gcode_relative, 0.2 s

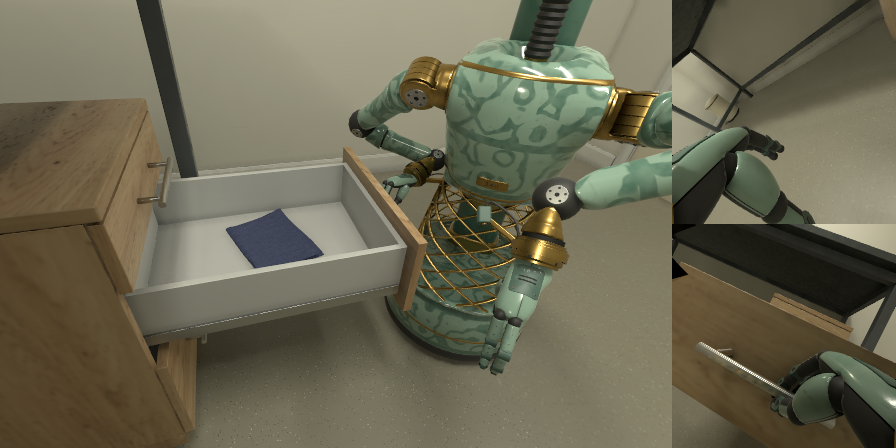R 126 -208 357, 62 -4 -79, 60 -62 50, 0, tips 13 41 103, 18 50 105, 3 40 102. L 435 63 425, 0 0 -100, -100 0 0, 81, tips 13 10 103, 18 -89 104, 3 -89 105. Camera 804 -10 820, -73 -36 -59, -47 88 4

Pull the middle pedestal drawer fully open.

T1 G91 G1 X-0.1 Y0.1 Z0.0 A0.0 B0.0 C0.0 S0.5
T1 M100 (thumb) 0.1 -3.4 0.3
T1 M100 (index) -0.3 3.0 0.4
T1 M100 (middle) -0.4 3.1 0.3
T2 G91 G1 X0.0 Y0.1 Z0.0
